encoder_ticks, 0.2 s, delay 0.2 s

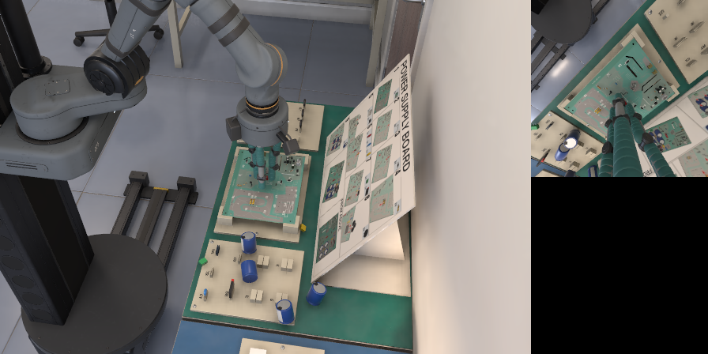R joints -26 41 23 114 -12 50 151, 522 -15 857, 1 2 -100, 1 100 2, 21. Torso joints 670. Base. Camera 655 -861 1775, -10 67 -73, 99 15 0
1758,2514,2310,3343,1915,2617,3768,21,670,0,0,2048

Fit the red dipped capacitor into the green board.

1752,2525,2306,3360,1930,2589,3771,19,670,0,0,2048
